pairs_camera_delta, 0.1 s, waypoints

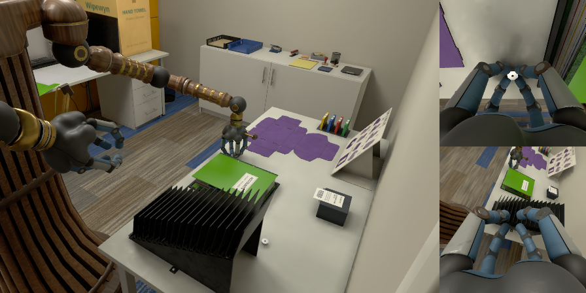R -270 13 760, 37 18 91, 65 65 -39, 28, tips 0 -23 178, 24 1 179, 0 24 179, -24 0 179. L 70 42 1607, -6 85 53, 22 53 -82, 20, tips 0 20 178, 20 0 178, 0 -20 178, -20 0 178. Base. Camera 896, 6 -85 -53

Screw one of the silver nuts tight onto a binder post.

R: position x=+0 y=+0 z=+0 rotation rx=+0.4 ry=+0.0 rz=-0.1 grip=-1 thumb thumb_x=+0 thumb_y=+0 thumb_z=+0 index index_x=+0 index_y=+0 index_z=+0 middle middle_x=+0 middle_y=+0 middle_z=+1 ring ring_x=+0 ring_y=+0 ring_z=+0 | L: position x=+0 y=-4 z=-3 grip=-15 thumb thumb_x=+0 thumb_y=-5 thumb_z=-2 index index_x=-7 index_y=+0 index_z=-4 middle middle_x=+0 middle_y=+8 middle_z=-4 ring ring_x=+9 ring_y=+0 ring_z=-4 | base forward=+0 left=+1 turn_left=+0.0
